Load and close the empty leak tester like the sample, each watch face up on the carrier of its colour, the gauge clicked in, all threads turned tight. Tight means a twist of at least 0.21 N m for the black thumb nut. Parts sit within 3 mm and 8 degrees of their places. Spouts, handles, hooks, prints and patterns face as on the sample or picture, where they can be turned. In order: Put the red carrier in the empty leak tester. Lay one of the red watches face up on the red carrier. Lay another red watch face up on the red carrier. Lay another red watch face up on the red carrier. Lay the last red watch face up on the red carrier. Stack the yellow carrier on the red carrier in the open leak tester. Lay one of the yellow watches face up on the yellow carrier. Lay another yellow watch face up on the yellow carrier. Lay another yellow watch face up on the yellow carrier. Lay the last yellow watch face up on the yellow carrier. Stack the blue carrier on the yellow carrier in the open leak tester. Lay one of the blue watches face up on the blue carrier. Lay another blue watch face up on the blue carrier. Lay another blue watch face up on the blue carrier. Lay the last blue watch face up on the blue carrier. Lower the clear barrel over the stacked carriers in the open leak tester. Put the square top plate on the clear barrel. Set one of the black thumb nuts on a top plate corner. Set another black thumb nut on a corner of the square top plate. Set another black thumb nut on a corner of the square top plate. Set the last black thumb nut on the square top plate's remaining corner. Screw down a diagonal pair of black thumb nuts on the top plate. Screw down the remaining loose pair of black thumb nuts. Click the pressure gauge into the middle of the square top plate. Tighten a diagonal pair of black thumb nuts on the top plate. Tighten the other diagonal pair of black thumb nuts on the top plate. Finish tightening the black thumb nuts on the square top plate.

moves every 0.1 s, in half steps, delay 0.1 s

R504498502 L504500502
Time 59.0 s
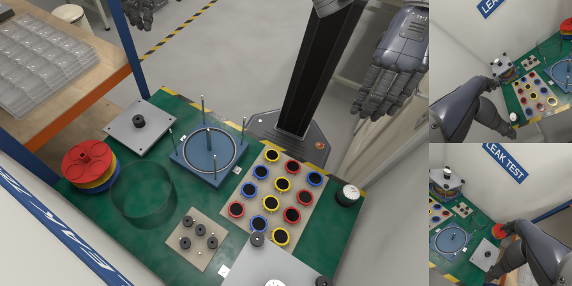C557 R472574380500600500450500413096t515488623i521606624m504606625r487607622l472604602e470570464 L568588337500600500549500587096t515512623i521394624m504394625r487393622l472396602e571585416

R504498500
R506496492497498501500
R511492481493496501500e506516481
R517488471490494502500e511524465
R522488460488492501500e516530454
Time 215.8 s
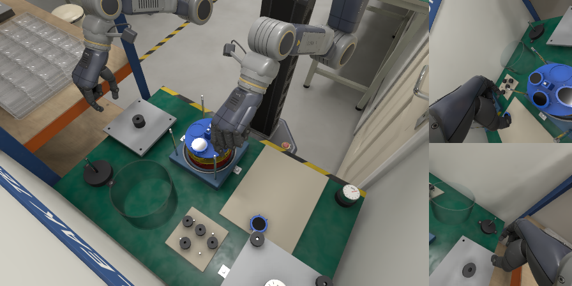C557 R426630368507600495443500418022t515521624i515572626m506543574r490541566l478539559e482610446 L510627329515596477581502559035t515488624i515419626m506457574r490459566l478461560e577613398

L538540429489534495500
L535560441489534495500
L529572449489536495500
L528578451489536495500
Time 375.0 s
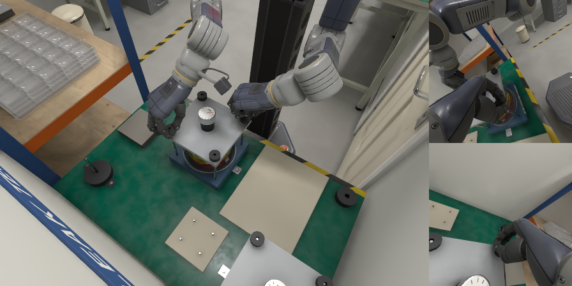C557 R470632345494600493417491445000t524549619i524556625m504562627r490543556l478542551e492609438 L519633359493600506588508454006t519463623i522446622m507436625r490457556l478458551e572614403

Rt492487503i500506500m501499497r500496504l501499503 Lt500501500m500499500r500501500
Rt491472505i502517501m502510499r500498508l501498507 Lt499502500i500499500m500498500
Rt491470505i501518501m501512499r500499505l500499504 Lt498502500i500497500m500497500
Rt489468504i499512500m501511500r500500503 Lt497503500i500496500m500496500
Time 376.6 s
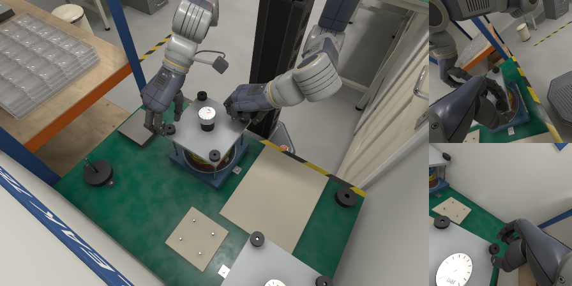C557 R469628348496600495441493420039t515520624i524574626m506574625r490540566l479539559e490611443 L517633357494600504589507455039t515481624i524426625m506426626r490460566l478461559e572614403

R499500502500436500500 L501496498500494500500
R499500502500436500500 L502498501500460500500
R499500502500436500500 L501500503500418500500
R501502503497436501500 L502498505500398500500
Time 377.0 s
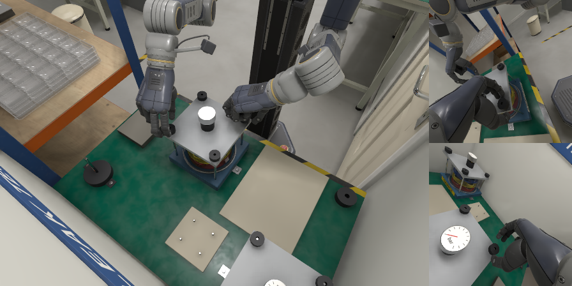C557 R469628347499600494485494401039t515520624i524574626m506574625r490540566l479539559e487612445 L517633356494600502597506475039t515481624i524426625m506426626r490460566l478461559e574614405

R502506505497438501500 L502498505499396502500
R501512503500460500500 L500498504497402501500
R500520500500484500500 L499498502497410501500
R500522500 L497498501499430502500
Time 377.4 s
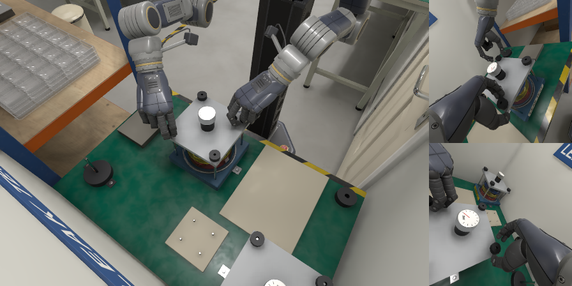C557 R469630348501600493521493402039t515520624i524574626m506574625r490540566l479539559e484611443 L518633357495600497588506548039t515481624i524426625m506426626r490460566l478461559e592611421

R499514502 L499500502499464502500e508494512
R501504503 L501502503
L501502503
hold
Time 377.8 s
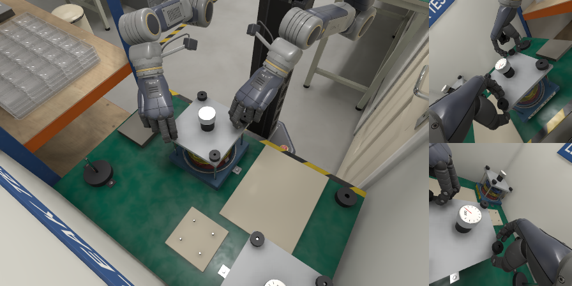C557 R469633348501600493522493403039t515520624i524574626m506574625r490540566l479539559e484611444 L517633356495600495573507567039t515481624i524426625m506426626r490460566l478461559e595609424

hold
Lt500497500i500504500m500504500
Lt500496500i500505500m500506500
Lt500496500i500505500
Lt500496500i500505500m500506500
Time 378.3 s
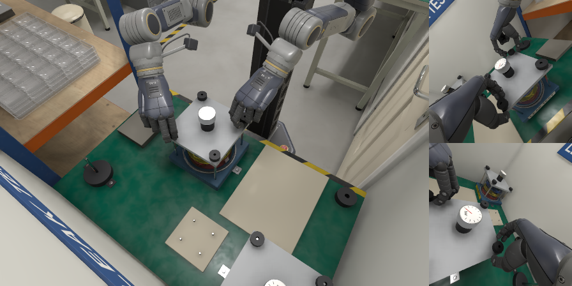C557 R469633348501600493521493403039t515520624i524574626m506574625r490540566l479539559e484611444 L517633356495600495574507567032t515478624i524431625m506430626r490460566l478461559e595609424

Lt500497500i500505500m500506500
Lt500497500i500505500m500506500
Lt500496501i500506500m500501500
Lt500496500i500500499m500500499
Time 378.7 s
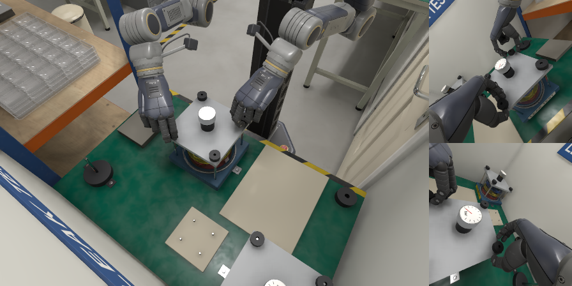C557 R469633348501600493521493403039t515520624i524574626m506574625r490540566l479539559e484611444 L517633356495600495574507567024t515474624i524435626m506436626r490460566l478461559e595609424

Lt500491498i499505498m500507497r500500499
Lt502480493i498511496m499513495r500500497l501500498
L502500501500504500500t503474490i498516495m499516493
L502500501500532500500r500500497l501499497
L502500501500564500500t503472489i497516495m499517493r500500497
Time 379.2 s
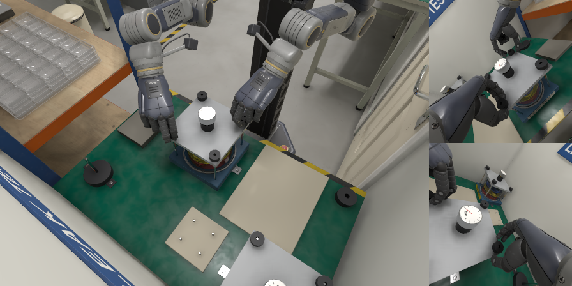C557 R469633348501600493521493403039t515520624i524574626m506574625r490540566l479539559e484611444 L517633356495600495575507566020t515472624i524437625m506437625r490460564l479461558e595609424

L502500501500586500500t502471488i497517494r500500497l500500498
L499500502500598500500r500500497l500500498
L498500504500606500500t496472489i497519493l500500498
L499498506500608500500t491472489m501511495r500499497l500499498
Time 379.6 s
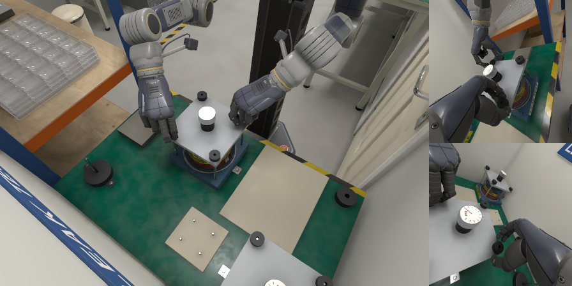C557 R469633348501600493521493403039t515520624i524574626m506574625r490540566l479539559e484611444 L517633356494600499599507514016t524470623i525436626m504441624r490460560l479460555e586612416

L499498508499588502500t487474490l500499498
L502496510500548500500t482475489i496520492m502507496l500499498
L503496512t478475489i496521492m501503498r500499498l500499498
Lt475476489
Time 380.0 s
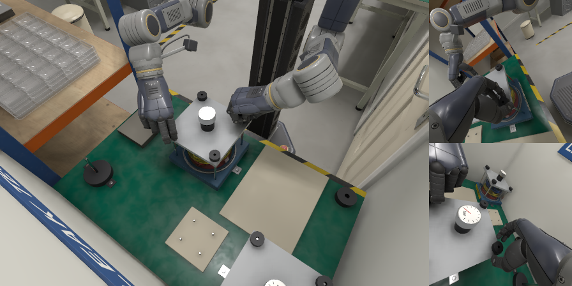C557 R469633347501600493521493403039t515520624i524574626m506574625r490540566l479539559e484611444 L517633355493600503590508457009t533466622i524436626m505447622r490459557l478459552e572614403

L503496512500504500500
Lm501506497r499498499
Lt480474488i497520492m502509495
R499492502 Lt494486496i498511497m501506497r500499500
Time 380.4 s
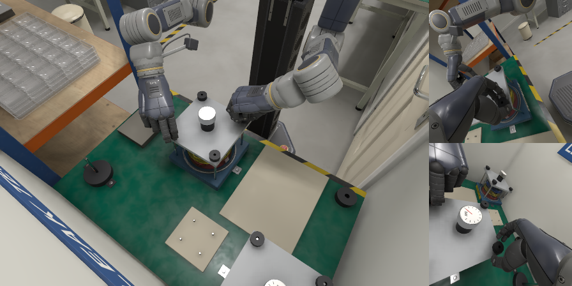C557 R469632348501600493522493403039t515520624i524574626m506574625r490540566l479539559e484611444 L517633356493600503589508456014t526468623i524436626m504442625r490458556l478458551e572614403

R498480504 Lt500498500i499501500m500501500r501501500
R507470514 L500496509t501501500i499498500m500499500
R525470537 L503494508t499502500i500497500m500497500r500501500
R540480557 L503490508501498498500t499503500i500497500m500496500
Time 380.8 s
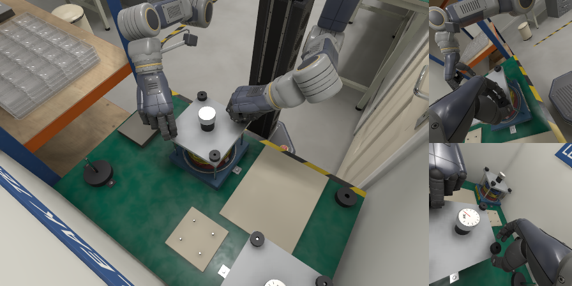C557 R470629348501600493521493403039t515520624i524574626m506574625r490540566l479539559e484611443 L517633356493600503589508456016t529470624i524435626m504442625r491458556l478458551e571614402

R548490569 L501482507499490497500t496506500i500494500m500491500r500501502l500501501
R551498573 L500476500498480499500t493509501i500493500m501486500r500501506l500502504
R551500573 L495474487500472500500t491507501m502488500r500501505l500501503
R549502568 L492480474500466500500t492504500i500498499m502495500l501501505
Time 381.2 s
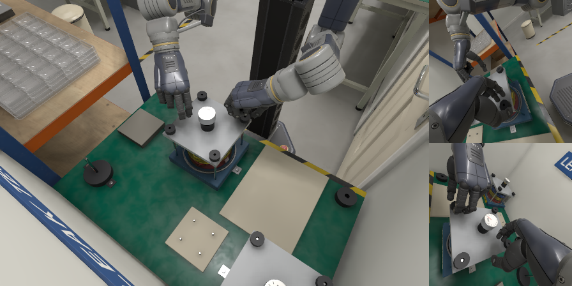C557 R479626362501600493521492403039t515520624i524574626m506574625r490540566l479539559e488613456 L517629356493600502592507462031t524476624i524428626m504431625r491459558l478459552e572614403

R543510561 L488490464500466500500t495501500r499500502
R532518547 L487498461500466500500t497501500m501501500l500500503
R515526524 L485500460500464500500r500500502l500500502
R506526507 L484500462498464499500t499500500r500500502
